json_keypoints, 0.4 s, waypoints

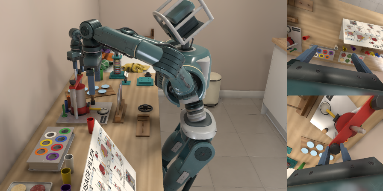R 592 -200 237, 0 0 -100, 61 79 0, 31. L 400 338 389, 0 0 -100, 0 100 0, 110. Base. Camera 203 1335 826, 1 -90 -43, -100 -2 1
{"right": {"points": [591.1, -199.7, 356.6, 575.9, -220.2, 236.5, 607.3, -179.4, 236.6]}, "left": {"points": [400.5, 337.8, 508.8, 400.4, 402.7, 388.7, 400.4, 272.7, 388.8]}, "base": [0.0, 0.0, 0.000]}

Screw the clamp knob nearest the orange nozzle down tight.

{"right": {"points": [590.1, -200.8, 356.6, 581.4, -201.5, 236.4, 601.7, -200.2, 236.7]}, "left": {"points": [400.4, 337.7, 508.5, 400.4, 402.6, 388.5, 400.3, 272.6, 388.6]}, "base": [0.1, 0.0, -0.001]}
